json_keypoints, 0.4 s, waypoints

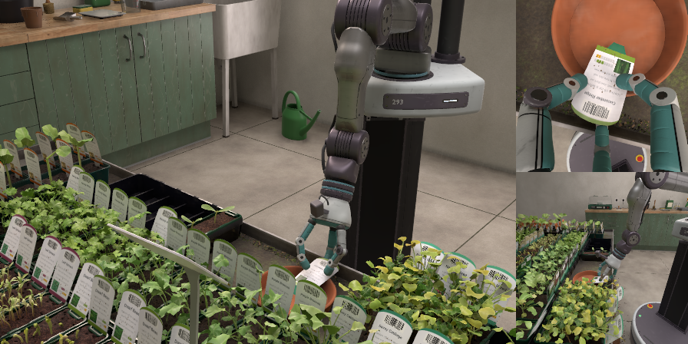R 459 -231 41, 46 -27 -85, -80 -54 -27, 33, tips 0 -24 123, 20 12 123, -20 12 123. Camera 1383 -374 635, -92 3 -40, 4 100 -1
{"arm": {"points": [403.5, -199.1, 142.8, 480.0, -216.8, 48.1, 437.2, -245.4, 34.0], "thumb": [0.0, -23.7, 123.4], "index": [20.1, 11.6, 123.1], "middle": [-20.1, 11.6, 123.1]}}

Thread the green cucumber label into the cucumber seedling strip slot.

{"arm": {"points": [392.7, -187.2, 137.0, 481.7, -211.0, 55.6, 441.3, -241.4, 37.9], "thumb": [0.0, -23.5, 122.7], "index": [20.6, 11.9, 122.8], "middle": [-20.6, 11.9, 122.8]}}
